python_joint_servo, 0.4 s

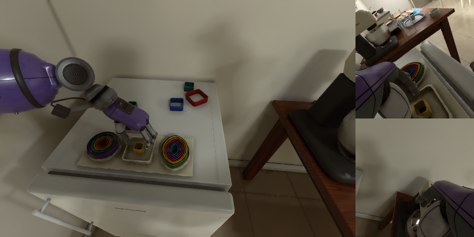R joints 149 45 -60 96 -94 115 -131, 468 -201 426, 0 0 -100, 100 0 0, 96, tips 15 -12 123, 21 106 124, 4 106 125, -13 107 122. L joints 96 91 -74 127 113 -56 -46, 358 253 48, -4 -2 -100, -30 95 -1, 39, tips 15 -20 124, 24 -75 125, 7 -75 125, -10 -41 59. Torso joints 370. Base. Head 26 45. Camera 178 36 402, 64 31 -70, 44 -90 0
right.servo_j([2.602, 0.782, -1.039, 1.679, -1.639, 2.003, -2.288])
right.gripper.move(0.096)
right.move_thumb(0.015, -0.012, 0.123)
right.move_index(0.021, 0.106, 0.124)
right.move_middle(0.004, 0.106, 0.125)
right.move_ring(-0.013, 0.107, 0.122)
left.servo_j([1.668, 1.590, -1.283, 2.212, 1.976, -0.971, -0.800])
left.gripper.move(0.039)
left.move_thumb(0.015, -0.020, 0.124)
left.move_index(0.024, -0.075, 0.125)
left.move_middle(0.007, -0.075, 0.125)
left.move_ring(-0.010, -0.041, 0.059)
torso.move(0.370)
base.move(0.000, 0.000, 0.000)
head.move(0.451, 0.781)

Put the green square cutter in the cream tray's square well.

left.servo_j([1.694, 1.544, -1.233, 2.032, 2.049, -1.086, -0.901])
left.gripper.move(0.043)
left.move_thumb(0.015, -0.017, 0.124)
left.move_index(0.024, -0.076, 0.125)
left.move_middle(0.007, -0.076, 0.125)
left.move_ring(-0.010, -0.040, 0.065)
head.move(0.453, 0.781)
